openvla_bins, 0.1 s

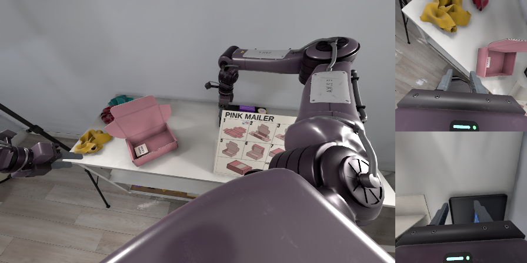R 129 -117 739, -3 62 78, 13 -78 62, 60. L -454 106 479, 20 23 95, 81 -59 -2, 41. Base. Head -33 53. Camera 613, 0 -60 -80

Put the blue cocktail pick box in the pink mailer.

150 124 134 130 134 133 139 128 128 128 128 128 128 94 128 128 128 128 128
